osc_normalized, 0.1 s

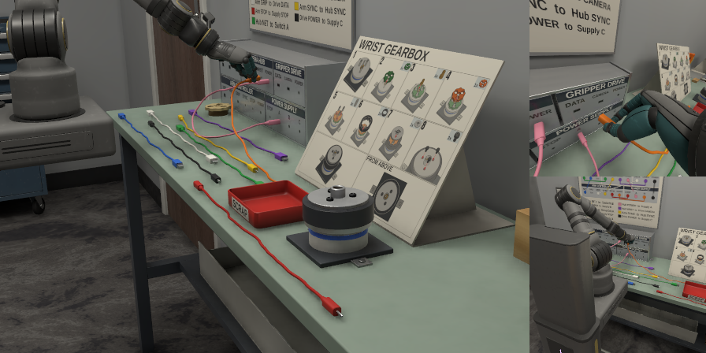R 519 42 954, 50 28 -82, 51 -86 1, 0, tips 19 31 104, 14 49 106, 6 37 53. Base. Camera -57 -1496 1224, 35 89 -30, 93 -38 -4

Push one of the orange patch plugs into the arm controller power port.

[-0.029, 0.125, 0.003, 0.001, -0.002, -0.095, 1.00, 0.000, 0.000, 0.000, 0.000, 0.000, 0.000, 0.000, 0.000, 0.000, 0.000, 0.000, 0.000]
